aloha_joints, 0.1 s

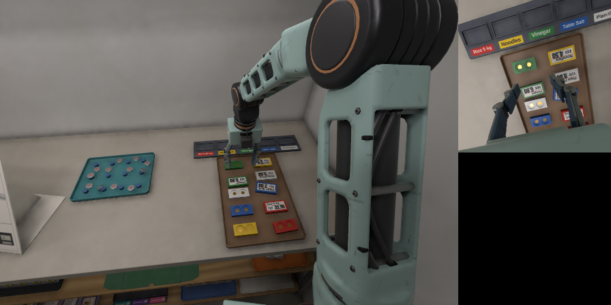R joints -7 30 14 103 -11 42 14, 520 154 81, 10 2 -100, 22 -98 0, 77. Torso joints 349. Base. Camera 1 143 638, 71 7 -70, 10 -99 0
[-0.119, 0.522, 0.243, 1.803, -0.194, 0.741, 0.240, 0.56, 0.349, 0.000, 0.000, 0.000]

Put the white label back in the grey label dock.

[-0.137, 0.454, 0.254, 1.929, -0.172, 0.746, 0.269, 0.56, 0.349, 0.000, 0.000, 0.000]
